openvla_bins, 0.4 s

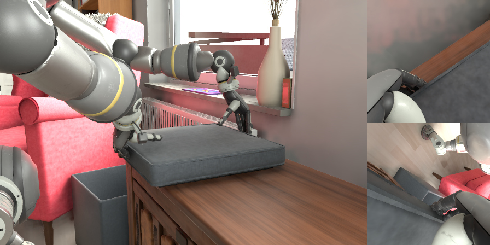R -101 60 866, 53 31 79, -81 46 37, 81, tips 13 -10 103, 18 91 104, 3 92 104, -10 91 102, -24 88 86. L 147 19 1015, -30 92 -26, -84 -39 -38, 81, tips 13 10 103, 18 -92 103, 3 -93 104, -11 -93 101, -24 -88 86. Camera 792, -1 -98 -18

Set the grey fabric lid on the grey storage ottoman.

132 124 130 128 128 128 255 128 128 128 128 128 128 128 127 128 128 128 128 128 128 128 123 124 126 128 128 128 239 128 128 128 128 130 129 128 131 129 128 129 128 128 128 128
